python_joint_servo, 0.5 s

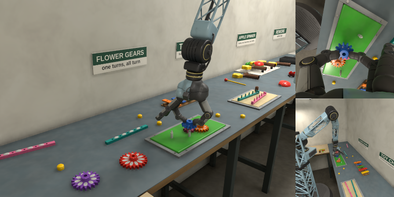R joints 72 50 40 131 97 -29 -105, 445 -289 72, 4 -3 -100, 79 -61 5, 22, tips 0 -26 158, 30 117 164, 0 20 160, -30 111 168. Torso joints 586. Base. Camera 765 534 478, -18 -93 -33, -98 19 0
arm.servo_j([1.258, 0.871, 0.698, 2.284, 1.691, -0.512, -1.833])
arm.gripper.move(0.022)
arm.move_thumb(0.000, -0.026, 0.158)
arm.move_index(0.030, 0.117, 0.164)
arm.move_middle(0.000, 0.020, 0.160)
arm.move_ring(-0.030, 0.111, 0.168)
torso.move(0.586)
base.move(0.000, 0.000, 0.000)

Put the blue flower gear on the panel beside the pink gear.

arm.servo_j([1.256, 0.881, 0.697, 2.282, 1.695, -0.519, -1.864])
arm.gripper.move(0.007)
arm.move_thumb(0.000, -0.024, 0.157)
arm.move_middle(0.000, 0.017, 0.159)
